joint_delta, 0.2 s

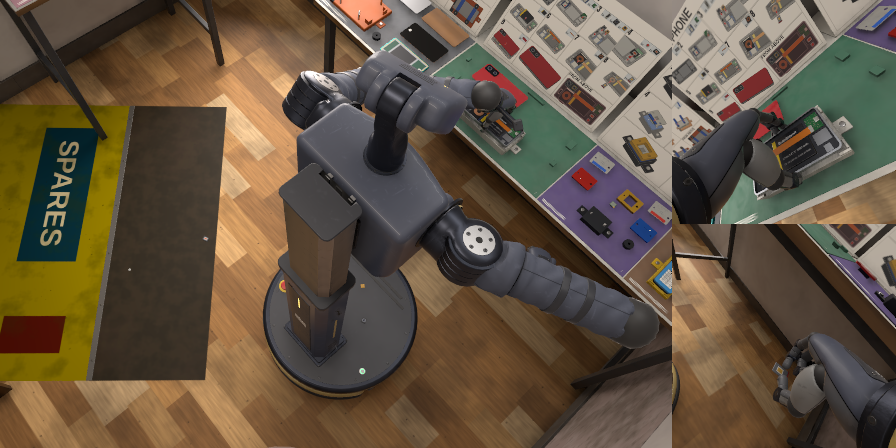R joints 82 65 -146 107 145 19 -57, 381 -311 667, -4 8 -100, 91 42 0, 3, tips 18 33 106, 19 59 108, 7 43 69, -10 41 62, -21 40 56. L joints 46 15 -57 98 15 -91 55, 564 25 844, 1 3 -100, -100 1 -1, 73, tips 15 -5 125, 24 -93 126, 6 -93 125, -10 -43 56, -22 -42 51. Torso joints 663. Base. Camera -400 -314 2164, 29 27 -92, 74 -67 4

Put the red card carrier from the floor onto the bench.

R500500500500500500500497t500501499i501497498m500500501r500500500l500500500 L496501498500497504502485t501483500i499509501m500508500r500500500l500500500 B500500500
